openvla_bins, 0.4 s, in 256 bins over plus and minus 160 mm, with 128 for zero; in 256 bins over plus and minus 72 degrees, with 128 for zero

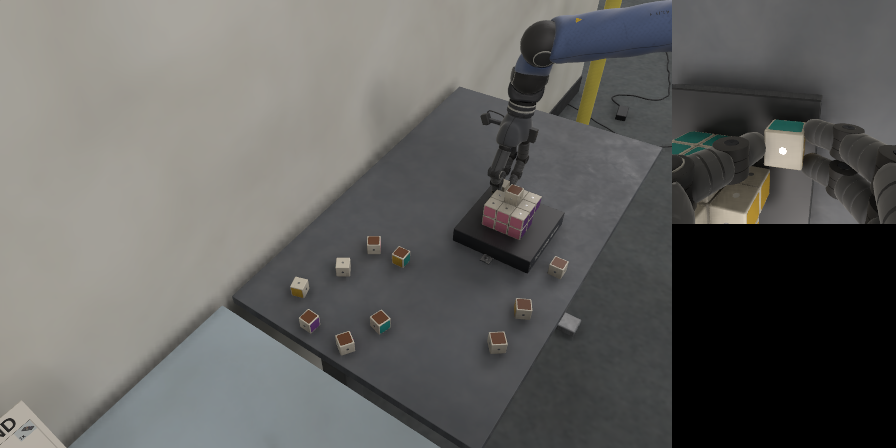R 401 -103 1397, -6 82 56, 63 -41 67, 28, tips 0 -26 176, 15 25 178, -15 25 178. Base. Camera 1013, -8 -71 -70

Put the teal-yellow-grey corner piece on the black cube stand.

127 136 132 129 132 127 22 128 127 129 128 128 128 128 128 128 128 128 128
